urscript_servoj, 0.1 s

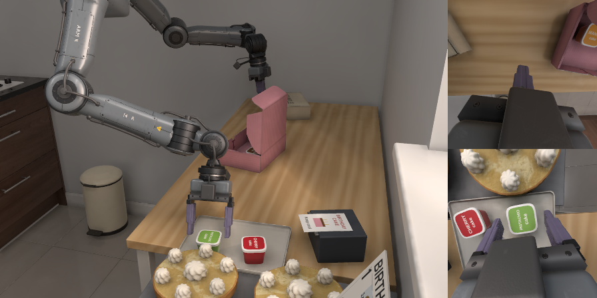R joints -25 20 13 93 7 -79 99, 230 -538 61, -16 -40 -90, -93 36 0, 80. L joints 33 12 -10 60 -74 -69 37, 573 212 163, 11 -9 -99, -64 -77 0, 0. Torso joints 694. Base. Camera 110 -1399 648, 17 90 -39, 98 -19 -2
servoj([-0.4315, 0.3437, 0.2283, 1.6307, 0.1149, -1.3799, 1.7277]) # right
rq_move(37) # right
servoj([0.5729, 0.2036, -0.1777, 1.0411, -1.2856, -1.2037, 0.6529]) # left
rq_move(255) # left
set_torso([0.694])
set_base([0.000, 0.000, 0.0000])

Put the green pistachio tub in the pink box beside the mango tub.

servoj([-0.4147, 0.3377, 0.2415, 1.5619, 0.0842, -1.3193, 1.7402]) # right
rq_move(41) # right
servoj([0.5726, 0.2037, -0.1782, 1.0409, -1.2846, -1.2032, 0.6523]) # left
set_base([0.000, 0.000, -0.0004])
